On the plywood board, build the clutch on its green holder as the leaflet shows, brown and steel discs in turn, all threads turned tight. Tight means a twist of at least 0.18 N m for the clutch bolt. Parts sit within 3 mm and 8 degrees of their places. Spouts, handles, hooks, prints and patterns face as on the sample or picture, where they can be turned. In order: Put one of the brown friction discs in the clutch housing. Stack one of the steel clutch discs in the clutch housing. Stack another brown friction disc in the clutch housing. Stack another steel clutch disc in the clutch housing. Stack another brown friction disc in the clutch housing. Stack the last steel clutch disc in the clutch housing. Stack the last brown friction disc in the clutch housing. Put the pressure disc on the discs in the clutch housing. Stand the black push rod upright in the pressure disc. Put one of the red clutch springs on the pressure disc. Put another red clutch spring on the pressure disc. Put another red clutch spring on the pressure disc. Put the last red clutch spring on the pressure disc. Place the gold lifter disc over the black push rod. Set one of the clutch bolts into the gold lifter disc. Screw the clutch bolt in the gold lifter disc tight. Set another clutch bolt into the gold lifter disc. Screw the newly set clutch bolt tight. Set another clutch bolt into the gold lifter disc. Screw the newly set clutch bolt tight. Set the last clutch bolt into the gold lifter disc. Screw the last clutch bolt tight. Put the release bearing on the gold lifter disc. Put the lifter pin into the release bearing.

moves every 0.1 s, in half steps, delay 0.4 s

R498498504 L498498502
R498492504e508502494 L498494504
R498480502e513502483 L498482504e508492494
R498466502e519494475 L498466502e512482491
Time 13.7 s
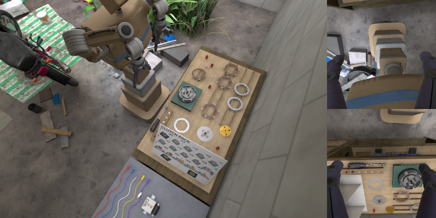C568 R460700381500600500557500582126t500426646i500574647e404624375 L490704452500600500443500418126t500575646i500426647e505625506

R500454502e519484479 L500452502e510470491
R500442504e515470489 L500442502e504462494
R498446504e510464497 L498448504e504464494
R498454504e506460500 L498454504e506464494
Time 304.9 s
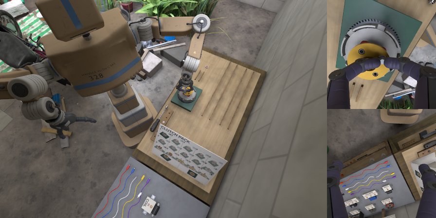C568 R395673296500600500588500548126t500426646i500574647e342603309 L527753384500600500401500514004t500512630i500491631e541655428

L498498504500386500500e502502500
L498496502500382498500
L496496500500382498500
L494498502500380500500
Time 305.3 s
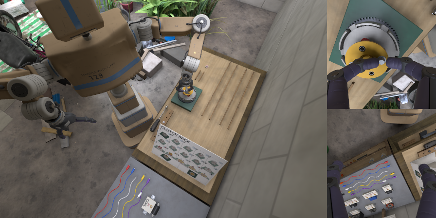C568 R395673296500600500588500548126t500426646i500574647e342603309 L527753384500600500401500487012t500516630i500488631e541655428

L496498502500382500500e502500498
L496496500500380500500
L496496500500382500500
L496496502500384500500
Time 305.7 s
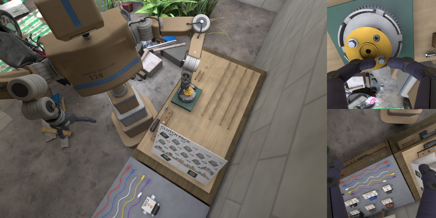C568 R395673296500600500588500548126t500426646i500574647e342603309 L527753385500600500434500425017t500517630i500484630e541656429

L496496500500382500500
L496496500500380500500
L496498500502380500500e502498492
L496498500502380500500
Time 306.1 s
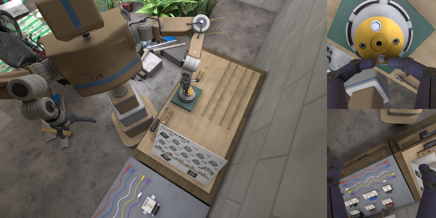C568 R395673296500600500588500548126t500426646i500574647e342603309 L526753385500600500524500403017t500517630i500484630e541657429

L498496498500382500500
L498496500500382500500
L498498500500380500500
L498498500500382500500e500502492
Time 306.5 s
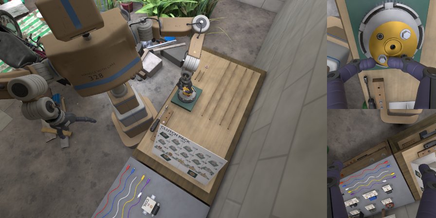C568 R395673296500600500588500548126t500426646i500574647e342603309 L526753385500600500588500453017t500517630i500484630e541658429

L498496500500382500500
L498496498500380500500
L498498500500380500500
L498498502500382500500
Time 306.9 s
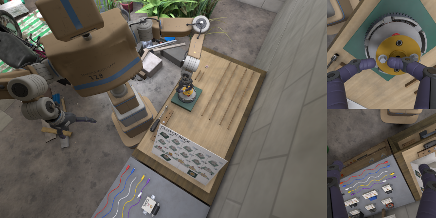C568 R395673296500600500588500548126t500426646i500574647e342603309 L526753384500600500597500526017t500517630i500484630e541659429

L498496502500384500500e500500492
L498496502500390500500
L498496500500430500500
hold
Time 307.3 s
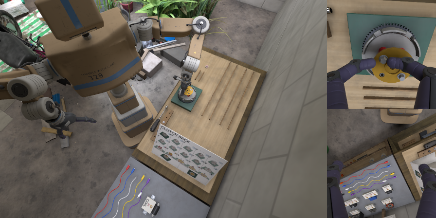C568 R395673296500600500588500548126t500426646i500574647e342603309 L526753384500600500534500594017t500517630i500484630e541659429

hold
hold
Lt500494500i500505500
hold
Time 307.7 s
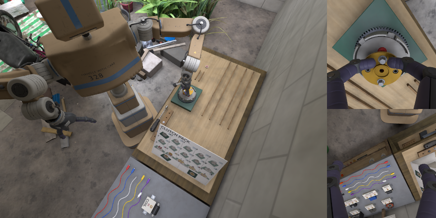C568 R395673296500600500588500548126t500426646i500574647e342603309 L527753384500600500464500593017t500517630i500484630e541660430

hold
Lt500501500i500505500
Li500505500
Li500505500
Li500505500
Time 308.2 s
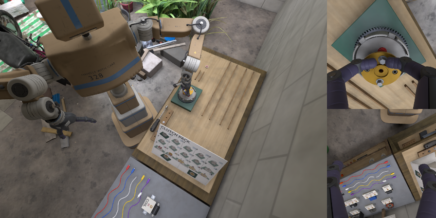C568 R395673296500600500588500548126t500426646i500574647e342603309 L527753384500600500462500593010t500513630i500487630e541660430

Lt500498499i500502499
Lt500496498i500504497
Lt500495498i500505497
L496498502500524500500
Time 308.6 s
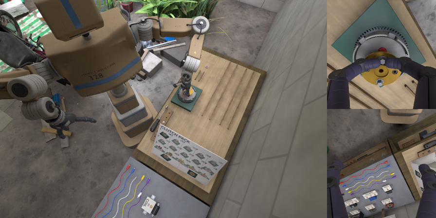C568 R395673296500600500588500548126t500426646i500574647e342603309 L527753384500600500463500593005t500514630i500492631e541660429

L496498500500572500500i500507496
L496498500500606498500t500495497i500508495
L496498500500620498500i500509495e502492494
L496498500500622500500
L498498500500624500500t500494497i500510494
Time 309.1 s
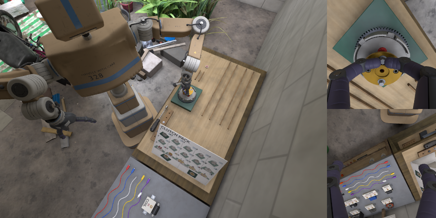C568 R395673296500600500588500548126t500426646i500574647e342603309 L527753384500600500474500597004t500513630i500492631e541660430

L498498502500622500500
L498498500500620500500t500492496i500512493
L498498500500622500500e500496492
L498498500500622500500t500491495i500513491
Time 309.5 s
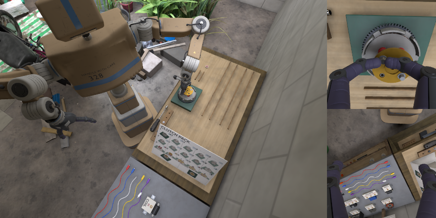C568 R395673296500600500588500548126t500426646i500574647e342603309 L526753384500600500546500589004t500513630i500492631e541659429

L498498498498620500500
L498498498498620500500i500515490
L498498498498624500500e502490494
L498498498500622498500t500490494
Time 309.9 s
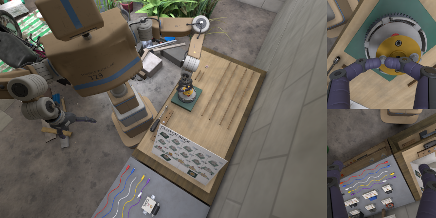C568 R395673296500600500588500548126t500426646i500574647e342603309 L526753385500600500598500521004t500513630i500492631e541658429

L498496496500622498500
L498496496500622500500
L496496496498624500500
L496496498498624500500
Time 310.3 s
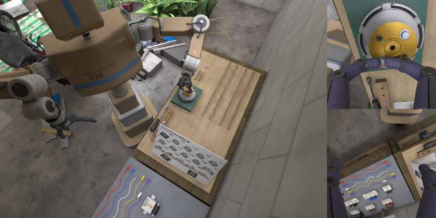C568 R395673296500600500588500548126t500426646i500574647e342603309 L526753385499600500579500439004t500513630i500492631e541657430

L496496498500620500500e500494492
L496496496500622500500
L496496498500622500500
L496496498500622500500
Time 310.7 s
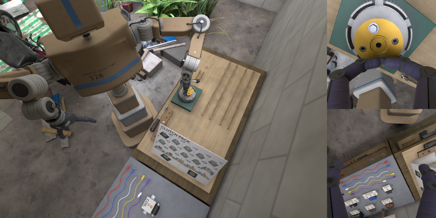C568 R395673296500600500588500548126t500426646i500574647e342603309 L527753385500600500503500400004t500512630i500491631e541657429

L494498498500620500500i500517489e500492492
L494496498500622500500
L496496498500596502500
L496496500500552502500
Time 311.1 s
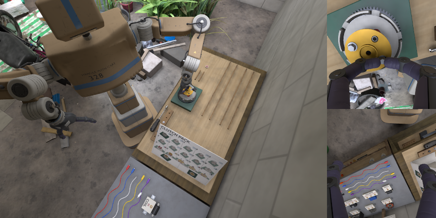C568 R395673296500600500588500548126t500426646i500574647e342603309 L527753385500600500419500441004t500512630i500491631e541656428

hold
hold
L496496500500496500500t500493496i500513492
L496496500500492500500t500498499i500505498
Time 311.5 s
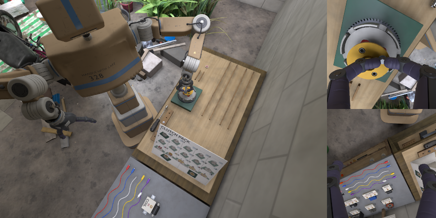C568 R395673296500600500588500548126t500426646i500574647e342603309 L527753384500600501400500507004t500512630i500491631e541655427

L496496500500482500500t500501500i500499500
L496498500500466498500t500504500i500497500
L496498502500432498500t500506500i500495500
L496498502500402500500t500504500i500492500
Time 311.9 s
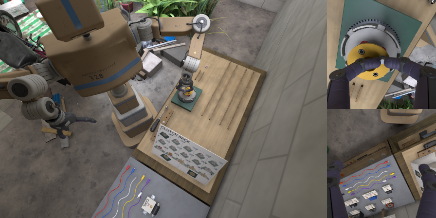C568 R395673296500600500588500548126t500426646i500574647e342603309 L527753384500600501401500513004t500512630i500491631e541655428

L496496502500386500500e500502502
L498496502500382500500i500497500
L496496502500380498500
L496498502500380500500i500501499e502502500
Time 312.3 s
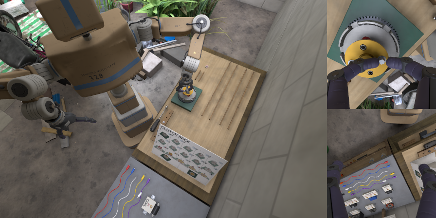C568 R395673296500600500588500548126t500426646i500574647e342603309 L527753384500600500402500478012t500516630i500488631e541655428

L496498502500382500500
L496496500500382500500
L496496502500380500500
L496496500500382500500
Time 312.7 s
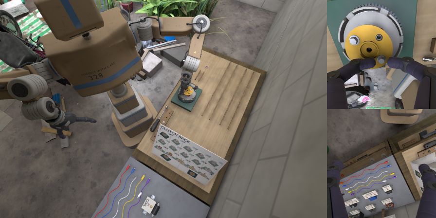C568 R395673296500600500588500548126t500426646i500574647e342603309 L527753385500600500443500418017t500517630i500483631e541656429

L496498500500382500500e502498492
L496498500502384500500
L496496500502380500500
L496496500500380500500
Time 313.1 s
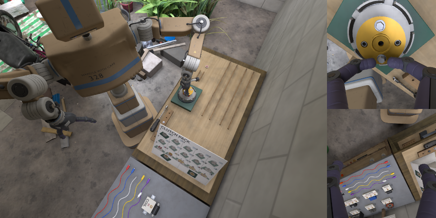C568 R395673296500600500588500548126t500426646i500574647e342603309 L526753385499600500534500406016t500517630i500484630e541657429

L498496500500382498500
L498498500500382498500
L498498498500382500500e499502490
L498496498500382500500
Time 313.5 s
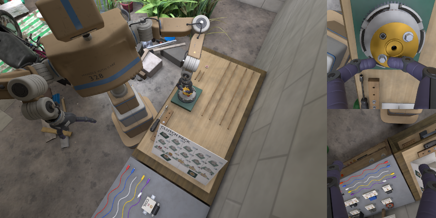C568 R395673296500600500588500548126t500426646i500574647e342603309 L526753385499600500593501463016t500517630i500484630e541657429

L498496500500380500500
L498498502500380500500
L498496502500382500500e500502496
L498496500500382500500
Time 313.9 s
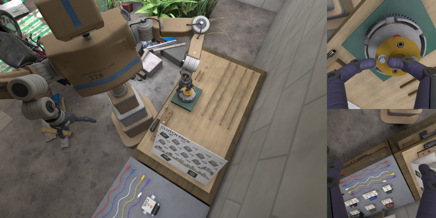C568 R395673296500600500588500548126t500426646i500574647e342603309 L526753384500600500589500545016t500517630i500484630e541659429

L498496500500380500500
L498498500500390500500
L498498500500428500500
hold
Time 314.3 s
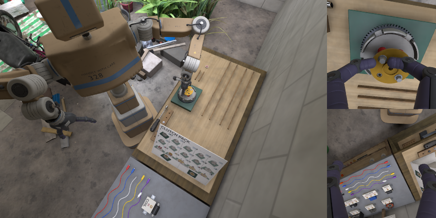C568 R395673296500600500588500548126t500426646i500574647e342603309 L527753384500600500525500597016t500517630i500484630e541659429

L496496502
hold
Lt500495500i500505500
hold
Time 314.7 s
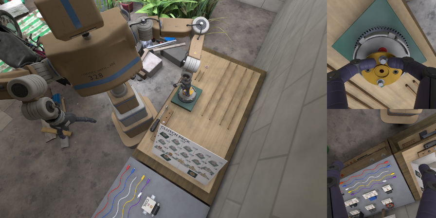C568 R395673296500600500588500548126t500426646i500574647e342603309 L527753384500600500462500593016t500517630i500484630e541660429

Lt500495500i500505500
Lt500496500i500505500
Lt500501500i500505500
Li500505500
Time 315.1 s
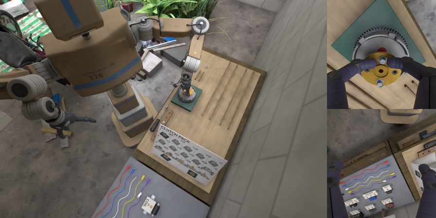C568 R395673296500600500588500548126t500426646i500574647e342603309 L527753384500600500462500593012t500515630i500486631e541660429

Lt500499499i500502499
Lt500494497i500507495
Lt500490495i500512492
Lt500490493i500514490
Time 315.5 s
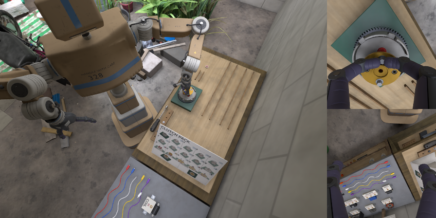C568 R395673296500600500588500548126t500426646i500574647e342603309 L527753384500600500463500593005t500512631i500491631e541660430

L498498500500506498500t500489494i500515490
L498498500500546498500e502492492
L496498500500590500500
L496498500500612500500
L498498500500616500500
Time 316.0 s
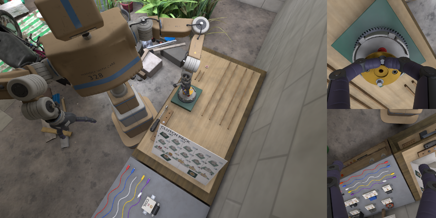C568 R395673296500600500588500548126t500426646i500574647e342603309 L527753384500600500463500593004t500512630i500491631e541660429

L498498500500618500500
L498498500500618500500e500496494
L498498500500616500500
L498498500498616500500
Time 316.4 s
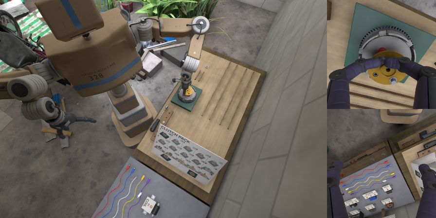C568 R395673296500600500588500548126t500426646i500574647e342603309 L526753384500600500524500597004t500512630i500491631e541659429

L498498498498618500500
L498498498500618500500e502492492
L498498498500616500500
L498496498500616500500
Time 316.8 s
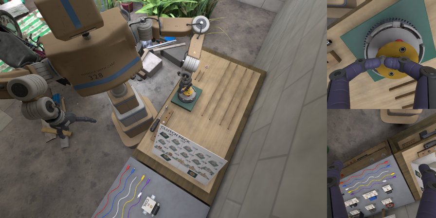C568 R395673296500600500588500548126t500426646i500574647e342603309 L526753385500600500584500555004t500512630i500491631e541659429

L496496498500620500500
L496498498500620500500
L496498498498616500500e500496496
L496496498498616500500
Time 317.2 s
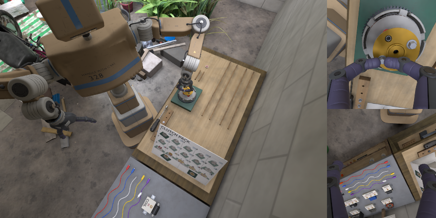C568 R395673296500600500588500548126t500426646i500574647e342603309 L526753385500600500594500465004t500512630i500491631e541658429

L496496498500618500500
L496498498500610500500
L494498498500572500500
hold
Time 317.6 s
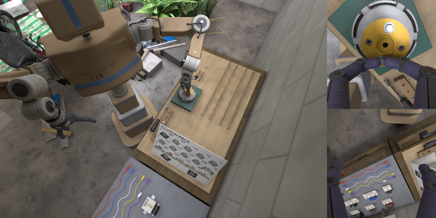C568 R395673296500600500588500548126t500426646i500574647e342603309 L527753385500600500535500406004t500512631i500491631e541657429

L494496500500506500500
hold
hold
L494498500498522500500t500488491i500519486e502494494
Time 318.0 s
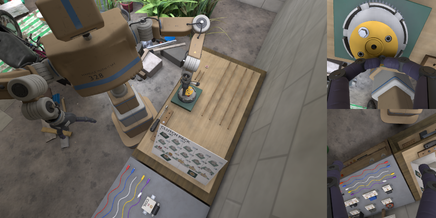C568 R395673296500600500588500548126t500426646i500574647e342603309 L527753385500600500473500404004t500511631i500491631e541657429

L494498500498546500500t500483487i500527478
L494496500500566500500t500481485i500529475
L494496500500578500500t500480485i500530475
L494498500500584500500
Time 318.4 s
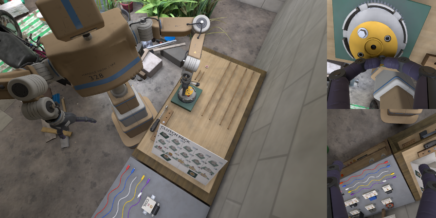C568 R395673296500600500588500548126t500426646i500574647e342603309 L527753385500600500471500404004t500511631i500491631e541657429

L496498500500580500500i500530474
L496498500500574500500
L496498500500568500500
L496498500500566500500e500494492
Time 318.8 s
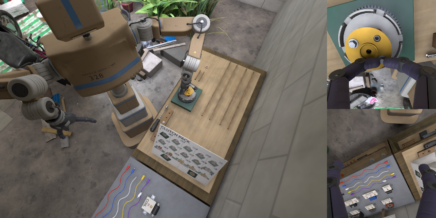C568 R395673296500600500588500548126t500426646i500574647e342603309 L527753385500600500434500425004t500511631i500490631e541656429

L496498500500560500500
L496498500500538500500
hold
L496498502500504500500
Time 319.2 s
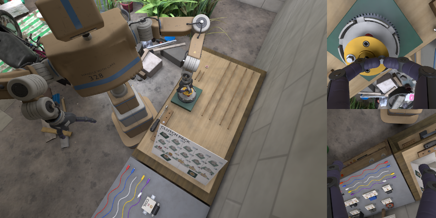C568 R395673296500600500588500548126t500426646i500574647e342603309 L527753384500600500405500468004t500511631i500490631e541656428

hold
hold
Lt500484488i500525481
Lt500494497i500510495
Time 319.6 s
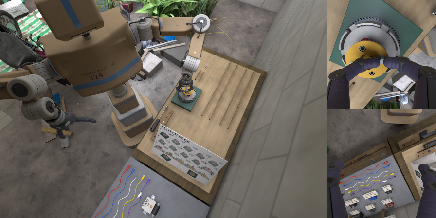C568 R395673296500600500588500548126t500426646i500574647e342603309 L527753384500600500400500496005t500511631i500490632e541655428

Lt500501500i500499500
Lt500503500i500497500
Lt500506500i500495500
Lt500510499i500488499
Lt500507499i500491499
Lt500503499i500495499
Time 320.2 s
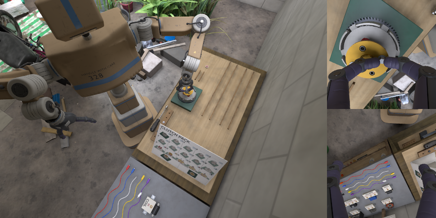C568 R395673296500600500588500548126t500426646i500574647e342603309 L527753384500600500400500496005t500511631i500490632e541655428

hold
L498496500
hold
hold
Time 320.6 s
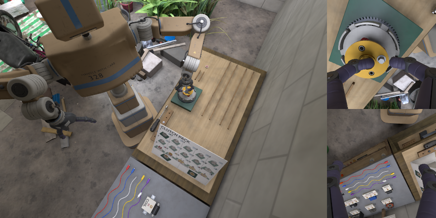C568 R395673296500600500588500548126t500426646i500574647e342603309 L527753385500600500400500497024t500521631i500480631e541655428

hold
L496484498
L492472494500496500500
L476468473500476500500
L457476448500452500500
L442494429502428500500
Re504502500 L435512419502410500500e482506387
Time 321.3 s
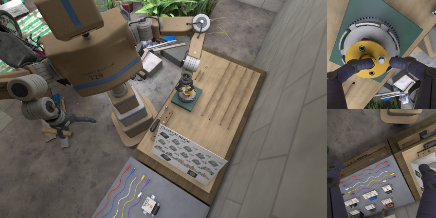C568 R395673296500600500588500548126t500426646i500574647e342603309 L527753385500600500400500497024t500520630i500480631e541655428

L435526419500400500500e476516391
L438532423498394498500
L438538427498392498500
L440540429498394500500
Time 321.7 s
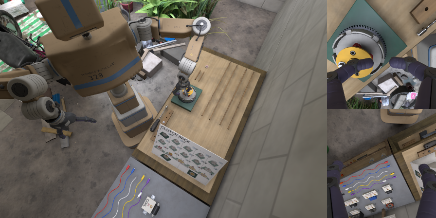C568 R395673296500600500588500548126t500426646i500574647e342603309 L519748375500600500406500466024t500520630i500480631e540653416

L440542425498392500500
L440544423498396500500
L440542427498408500500
L446536437498424500500
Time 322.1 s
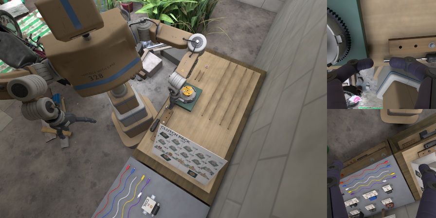C568 R395673296500600500588500548126t500426646i500574647e342603309 L507755358500600501453501412024t500520630i500480631e534658395

L459528452500446500500
L472518468500466500500
L487508485
L496500496498496498500
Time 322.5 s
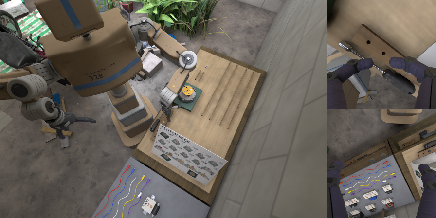C568 R395673296500600500588500548126t500426646i500574647e342603309 L494765342500600500523500403024t500520630i500480631e522669380

hold
L500496504498500500500
hold
hold
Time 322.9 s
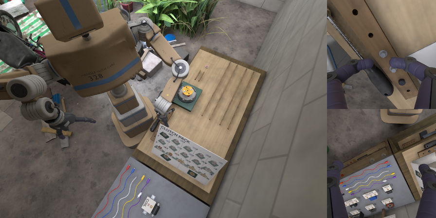C568 R395673296500600500588500548126t500426646i500574647e342603309 L488769335499600501550501413024t500520630i500480631e514674373

hold
hold
L502498502
L504498504
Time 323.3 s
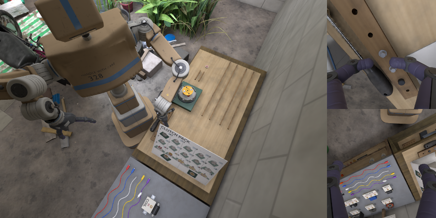C568 R395673296500600500588500548126t500426646i500574647e342603309 L488769335500600500550500413024t500520630i500480631e514674374

hold
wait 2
L498510502
L500520502
L500522502
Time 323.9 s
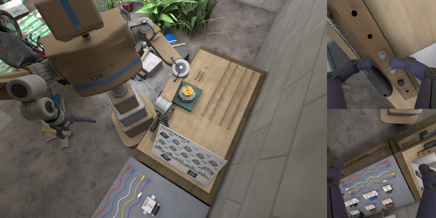C568 R395673296500600500588500548126t500426646i500574647e342603309 L488769335500600500550500413024t500520630i500480631e514674374

L500516502
L498508502
L498502502
hold
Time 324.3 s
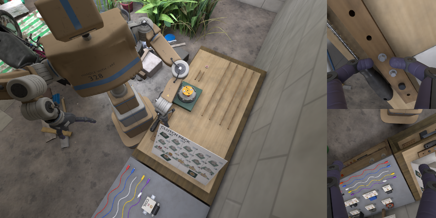C568 R395673296500600500588500548126t500426646i500574647e342603309 L489772335500600500550500413024t500520630i500480631e514675374

hold
Lt500495500i500505500
hold
Lt500495500i500505500
Lt500497500i500505500
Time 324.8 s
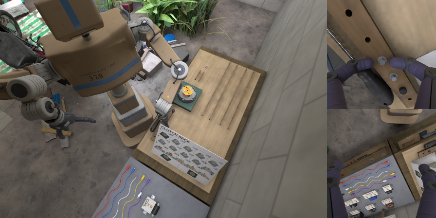C568 R395673296500600500588500548126t500426646i500574647e342603309 L488774335500600500550500413024t500520630i500480631e513677374

Lt500497500i500505500
Lt500497500i500505500
Lt500497500i500505500
Lt500500498i500503498
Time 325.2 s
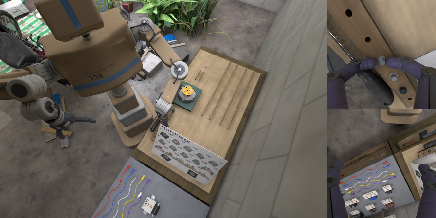C568 R395673296500600500588500548126t500426646i500574647e342603309 L488774335500600500550500413014t500515630i500485631e513677374

Lt500497497i500507496
Lt500495496i500509494
hold
Lt500493496i500510494
